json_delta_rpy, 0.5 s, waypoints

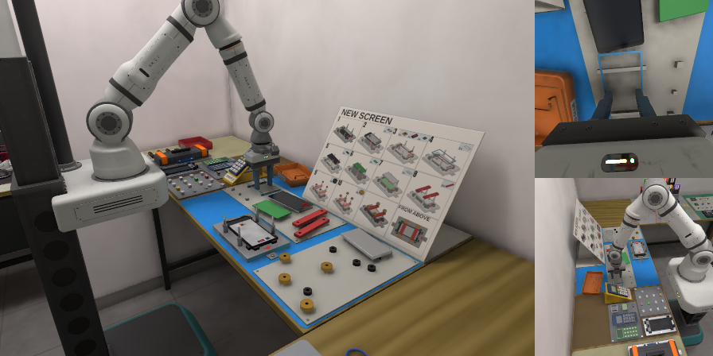R 492 -114 843, 0 0 -100, -100 0 0, 41. Base. Camera -90 -1068 1305, 49 79 -37, 84 -54 -3

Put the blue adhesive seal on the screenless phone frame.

{"arm": {"position": {"x": -4.1, "y": -3.4, "z": 34.4}, "grip": 0.40}, "base": {"forward": 0.1, "left": 0.0, "turn_left": 0.0}}
